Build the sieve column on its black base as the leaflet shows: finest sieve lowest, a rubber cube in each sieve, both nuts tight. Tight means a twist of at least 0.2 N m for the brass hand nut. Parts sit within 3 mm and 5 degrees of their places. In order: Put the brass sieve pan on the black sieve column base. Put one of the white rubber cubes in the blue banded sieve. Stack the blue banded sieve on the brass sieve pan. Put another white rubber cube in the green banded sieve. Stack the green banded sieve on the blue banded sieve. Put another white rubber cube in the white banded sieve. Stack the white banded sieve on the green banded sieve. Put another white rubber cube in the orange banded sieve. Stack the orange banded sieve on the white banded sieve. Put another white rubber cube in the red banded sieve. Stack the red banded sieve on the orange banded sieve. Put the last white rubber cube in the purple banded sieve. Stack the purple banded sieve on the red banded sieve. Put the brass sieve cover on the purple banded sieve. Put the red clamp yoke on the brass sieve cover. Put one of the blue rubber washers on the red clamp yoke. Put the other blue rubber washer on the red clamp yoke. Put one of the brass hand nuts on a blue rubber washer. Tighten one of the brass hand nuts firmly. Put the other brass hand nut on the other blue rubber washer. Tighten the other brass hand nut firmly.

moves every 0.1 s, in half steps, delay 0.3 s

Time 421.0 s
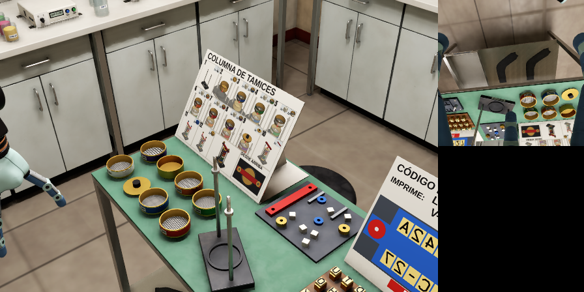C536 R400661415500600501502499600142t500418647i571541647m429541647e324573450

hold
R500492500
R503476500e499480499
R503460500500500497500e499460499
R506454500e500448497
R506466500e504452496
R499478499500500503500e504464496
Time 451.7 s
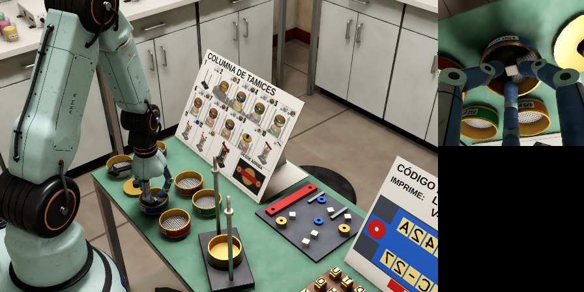C536 R448723496500600500515500599023t500481646i516510646m483510646e434578465

R500500500t500474500i524514500m476514500
hold
hold
hold
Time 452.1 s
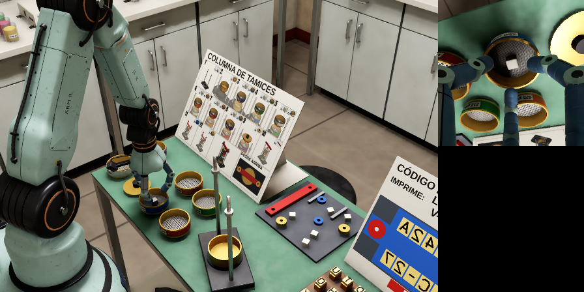C536 R448720496500600500515500599064t500459647i535520647m466520647e433576464

hold
hold
hold
R501504501500486500500
R500506503500472500500
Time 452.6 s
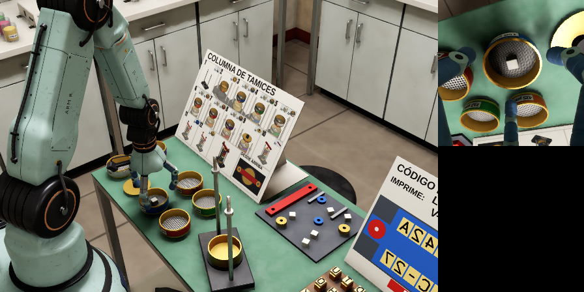C536 R448720495500600500515500599090t500447647i546526646m454527646e434576464

R500510503500468500500
R500516503500468500500
R500526500500480500500
R500532500500492500500
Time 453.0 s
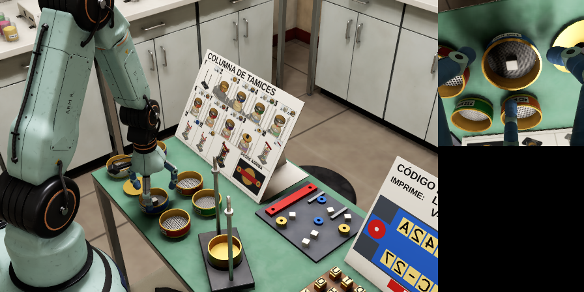C536 R448721496500600500499500600090t500447647i546526646m454527646e434577465

R500522500
hold
hold
Rt500506500i494497500m505497500
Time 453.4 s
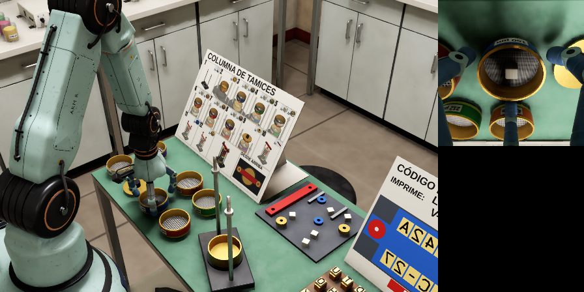C536 R448727496500600500489500599090t500447647i546526646m454527646e436581469

Rt500512500i489494500m511494500
Rt500512500i489494500m511494500
Rt500501500i499499500m501499500
Rt500504499i493495499m506497499
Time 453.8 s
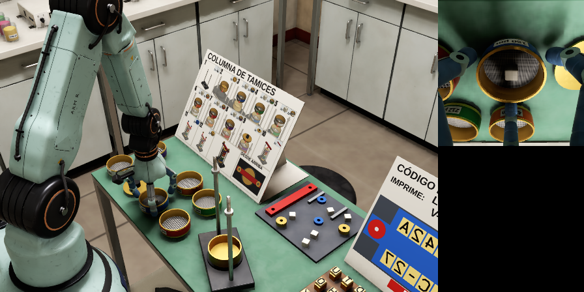C536 R448727496500600500489500599079t500453647i541524646m459524646e436581469

Rt500510497i486491497m513493497
Rt500513497i483489496m516490496
hold
R500496500m515491497
R500470500i484491496
R503440494500502500500m515492497
R515430468500508500500
